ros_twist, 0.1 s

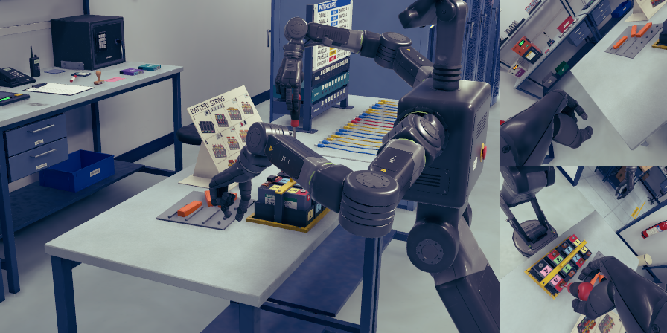R 492 -291 307, 6 -30 -95, -16 94 -31, 38, tips 16 21 125, 23 73 126, 7 73 125, -10 40 66, -21 39 59. L 366 371 201, 0 0 -100, -99 17 0, 6, tips 16 -32 124, 16 -62 126, 6 -43 74, -10 -40 66, -22 -39 59. Base. Camera -306 1658 792, 42 -85 -31, -90 -44 0

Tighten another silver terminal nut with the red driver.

right_twist: {linear: {x: -0.004, y: 0.001, z: -0.002}, angular: {x: 0.00, y: 0.00, z: -0.04}}
right_gripper: {position: 0.037}
right_thumb: {thumb_x: -0.007, thumb_y: 0.019, thumb_z: 0.000}
right_index: {index_x: 0.000, index_y: -0.014, index_z: 0.000}
right_middle: {middle_x: 0.000, middle_y: -0.010, middle_z: 0.000}
right_ring: {ring_x: 0.000, ring_y: 0.000, ring_z: 0.000}
right_little: {little_x: 0.000, little_y: 0.000, little_z: 0.000}
left_twist: {linear: {x: 0.000, y: 0.000, z: 0.000}, angular: {x: 0.00, y: 0.00, z: 0.00}}
left_gripper: {position: 0.006}
left_thumb: {thumb_x: 0.000, thumb_y: 0.000, thumb_z: 0.000}
left_index: {index_x: 0.000, index_y: 0.000, index_z: 0.000}
left_middle: {middle_x: 0.000, middle_y: 0.000, middle_z: 0.000}
left_ring: {ring_x: 0.000, ring_y: 0.000, ring_z: 0.000}
left_little: {little_x: 0.000, little_y: 0.000, little_z: 0.000}
cmd_vel: {linear: {x: 0.000, y: 0.000}, angular: {z: 0.00}}
